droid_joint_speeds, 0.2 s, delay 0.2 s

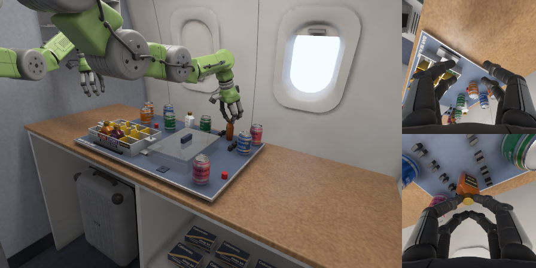R joints 1 43 26 26 144 92 90, 751 -242 120, 30 -15 -94, 45 89 0, 15, tips 18 -17 146, 18 14 146, -18 5 146, -18 -6 146. L joints 23 -18 86 49 127 152 -47, 483 323 187, 10 -14 -98, 82 58 0, 51, tips 18 33 147, 18 -33 147, -18 -32 147, -18 33 147. Torso joints 752. Base. Camera -151 -629 435, 79 48 -38, 54 -84 5

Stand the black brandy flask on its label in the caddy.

[-0.08, -0.72, 0.94, 0.36, -0.26, 0.74, -0.62, 1.00, 0.000, 0.000, 0.000, 0.000, 0.000, 0.000, 0.000, 0.000, 0.000, 0.000, 0.005, -0.002, 0.00, 0.00, 0.01, 0.00, 0.00, 0.00, 0.00, 0.60, 0.000, 0.000, 0.000, 0.000, 0.000, 0.000, 0.000, 0.000, 0.000, 0.000, 0.000, 0.000, -0.001, 0.000, 0.000, 0.00]
